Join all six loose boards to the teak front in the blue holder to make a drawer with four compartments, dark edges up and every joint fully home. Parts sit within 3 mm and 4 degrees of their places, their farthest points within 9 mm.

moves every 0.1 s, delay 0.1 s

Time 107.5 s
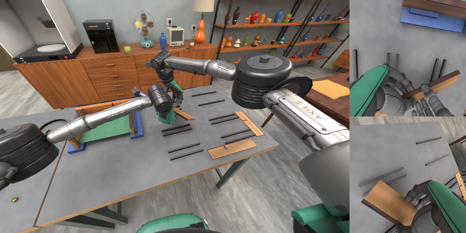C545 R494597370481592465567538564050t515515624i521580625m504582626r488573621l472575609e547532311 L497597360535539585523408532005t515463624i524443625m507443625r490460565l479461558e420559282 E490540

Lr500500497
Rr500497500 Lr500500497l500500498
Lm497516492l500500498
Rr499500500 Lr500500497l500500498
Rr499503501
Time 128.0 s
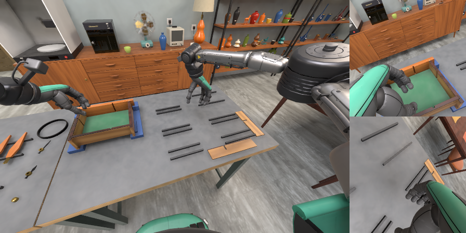C545 R528591367478594474589530533067t515506624i521588626m504589625r488590622l473589609e574526309 L418574333536593512531500405025t515474624i524433625m506433625r490460566l479461560e376551228 E490540

R512507482500517496500
R512508482499517496500
R512507483499517496500l500501500
R511507483500517496500
R511507482500517495500
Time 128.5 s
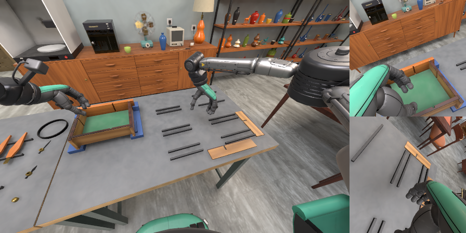C545 R535595358478596481597523502068t515505624i521589625m504589625r488590622l473591609e580528307 L418574333536593512531500405025t515474624i524433625m506433625r490460566l479461560e376551228 E490540

R511507482500517496500
R511506483500517496500e508498497
R511507483500517496500e508494496
R511507483500517496500e507497497
R511506482499517496500
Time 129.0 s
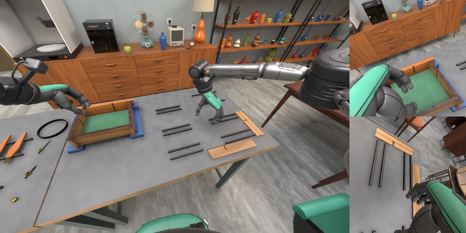C545 R541599349481597489595515471069t515505624i521589625m504589625r488590622l473590609e585527305 L418574333536593512531500405025t515474624i524433625m506433625r490460566l479461560e376551228 E490540

R512507482499517496500
R512508482500517496500
R511507482500517496500
R511507483500517496500
R511507483500517496500
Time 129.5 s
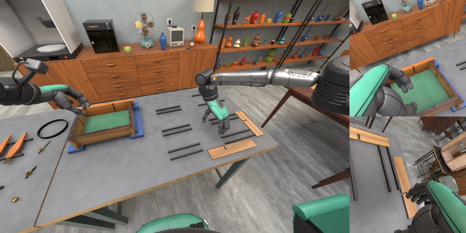C545 R547603340486599494581508442069t515505624i521589625m504589625r488590622l473590609e591529302 L418574333536593512531500405025t515474624i524433625m506433625r490460566l479461560e376551228 E490540

R511507483500517496500
R511507483500518496500
R511507483500517496500
R511507482500517496500
R511507482500517496500
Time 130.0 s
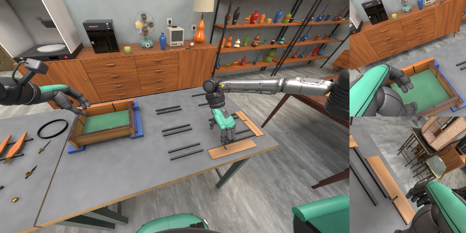C545 R553607331492600499559503419069t515505624i521589625m504589625r488590622l473590609e598531298 L418574333536593512531500405025t515474624i524433625m506433625r490460566l479461560e376551228 E490540

R511507483500517496500
R510506486500515496500
R508505487500513497500
R506504490500510498500e507499494
R505503493500507499500
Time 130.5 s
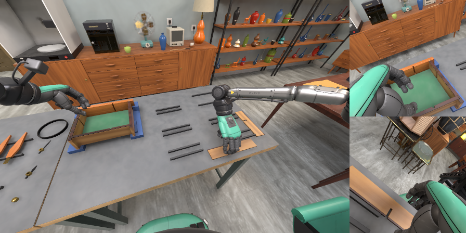C545 R558611323499600500536501407069t515505624i521589625m504589625r488590622l473590609e603533294 L418574333536593512531500405025t515474624i524433625m506433625r490460566l479461560e376551228 E490540

R503501497500504499500
hold
hold
R499509500t500503500i500496500m500497500r500497500l500498500
R499518501t500504500i500497500m500499500r500494500l500496500
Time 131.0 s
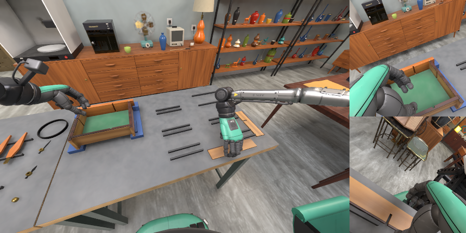C545 R560612321500600500529500404068t515505624i521589625m504589625r488590622l473590609e604533293 L418574333536593512531500405025t515474624i524433625m506433625r490460566l479461560e376551228 E490540

R500520501t501515500i500492500m500496500
R500518500t500503500i500497500m500496500l499500499
R500515500t500510499i500493500m500496500l499502499
R500512500t499495500i500501500m500498500l499503499
hold
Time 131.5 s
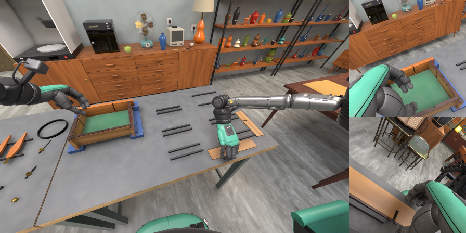C545 R559622322500600500529500404051t515516624i521581625m504583625r488584622l473583611e602537295 L418574333536593512531500405025t515474624i524433625m506433625r490460566l479461560e376551228 E490540

R500502500
hold
Rm500500501
Rt500503500i500497500m500498500r500497500l499506498
R500500500t500505500i500495500m500495500r500495500l499503498
R500499500i500495500l499503498
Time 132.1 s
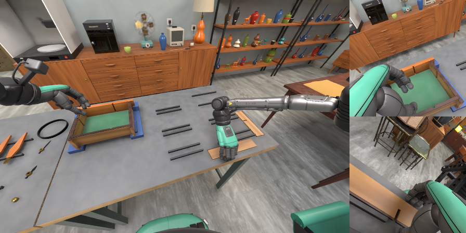C545 R559623322500600500530500404054t515512625i521581625m504582625r488582622l473584611e602537295 L418574333536593512531500405025t515474624i524433625m506433625r490460566l479461560e376551228 E490540

Rt500505500i500495500m500495500r500495500l499502498
Rt500504500i500495500m500495500r500495500l499503498
Rt500504500r500495500
R500499500t500499500i500501500m500496500r500495500l500498499
Rt500504499i500499500m501500500r500496500l500493500
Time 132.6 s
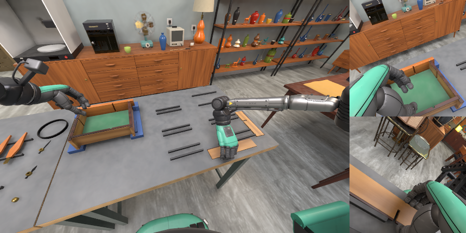C545 R559622322500600500529500404045t515516625i521576625m504576625r488575622l472585609e602537295 L418574333536593512531500405025t515474624i524433625m506433625r490460566l479461560e376551228 E490540

R500499500t501508499i500497500l500488500
Rt501509499i500495500m500499500r500498500
R501499499r500498500l500494500
R501499499t500506499i500496499m499497499r500498500l500497500
Rt500507499i500495499m500496499r500497500l500497500
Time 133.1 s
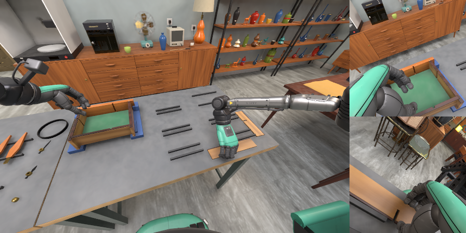C545 R559622322500600500529500404035t515523624i521572625m504574625r488570622l472572609e602536295 L418574333536593512531500405025t515474624i524433625m506433625r490460566l479461560e376551228 E490540

R500500500t500507499i500495499l500497500
R500499500t500508499m500496500r500498500
Rt501509499
R500498500t501510498i500494499
R500497500t501511498m500495499
Rt501511497
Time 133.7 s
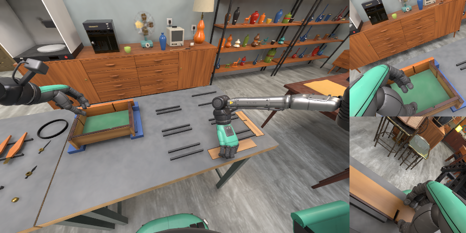C545 R559621322500600500530500404031t516525624i521568624m504574626r488568622l472570609e602536295 L418574333536593512531500405025t515474624i524433625m506433625r490460566l479461560e376551228 E490540

R500498500t500510498i500495500m500493499r500497500l500497500
Rt500508498i500494499m500494499r500495500l500495500
Rt499495503i500500501m500497501
Rt499494503i500500501m500497501r500495500l500495500
Rt499495503i500500502m500497501r500495500l500495500
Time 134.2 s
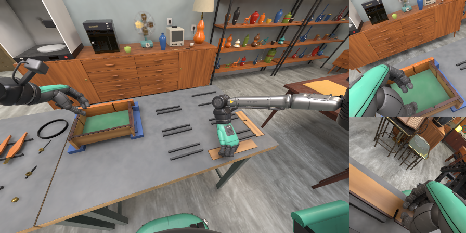C545 R559620322500600500529500404013t516536622i521562624m504565625r488563622l472565609e602536295 L418574333536593512531500405025t515474624i524433625m506433625r490460566l479461560e376551228 E490540

Rt500493501i500504501m500502500r500503500l500503500
Rt500489500i500510500m500509500r500512500l500510500
Rt500484500i500515500m500514500r500518500l500518500
Rt500482500i500517500m500517500l500516500
Rt500482500i500518500m500516500r500515500l500518499
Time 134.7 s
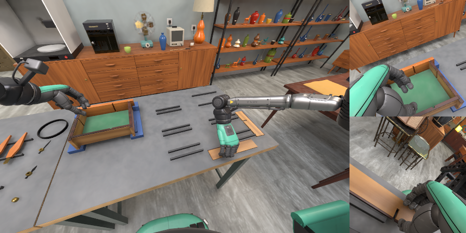C545 R559621322500600500529500404038t515520624i521574625m504574625r488574622l472575609e602536295 L418574333536593512531500405025t515474624i524433625m506433625r490460566l479461560e376551228 E490540

Rm500513500r500513500l501512499
hold
hold
hold
Rl500501500
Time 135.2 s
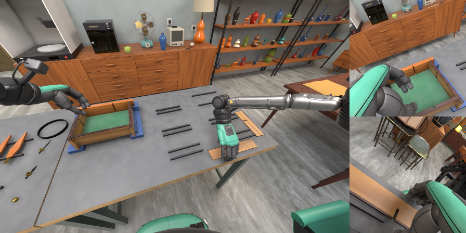C545 R559621322500600500529500404069t515505624i521589625m504589625r488589622l473591608e602536295 L418574333536593512531500405025t515474624i524433625m506433625r490460566l479461560e376551228 E490540

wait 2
R500499500
R500491500
R500481500
R500476500
R500478499
R500487499
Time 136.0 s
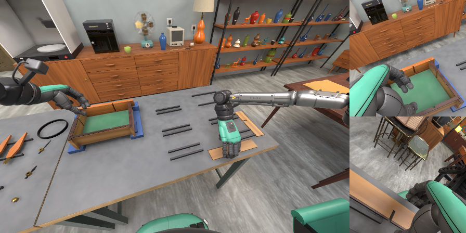C545 R559614322500600500529500404069t515505624i521589625m504589625r488589622l473591608e604534293 L418574333536593512531500405025t515474624i524433625m506433625r490460566l479461560e376551228 E490540

R500495500
hold
hold
R493505497t500503500i500498500m500498500r500499500l500497501
R486510495t500505500i500495500m500495500r500496500l500495501
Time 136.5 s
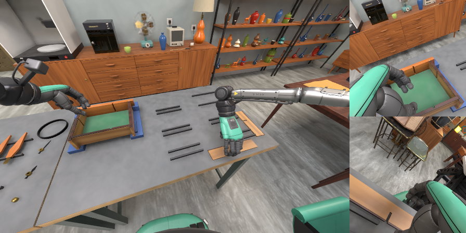C545 R559611322500600500529500404069t515505624i521589625m504589625r488589622l473591608e604533293 L418574333536593512531500405025t515474624i524433625m506433625r490460566l479461560e376551228 E490540

R482514493
R481516493t500504500i500498500m500499500r500496500
R487517495500501501500t500511500i500495500m500498500
R494516498t500503500i500498500m500499500
R498514499t500499500i500499500
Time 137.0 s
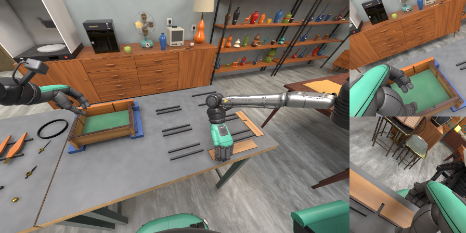C545 R551619319500600500529500404054t515514624i521583625m504585625r488584622l473586609e600537297 L418574333536593512531500405025t515474624i524433625m506433625r490460566l479461560e376551228 E490540

R500510500t500495500
R500506500i500501500
hold
Ri500501500
R500501500501500500500
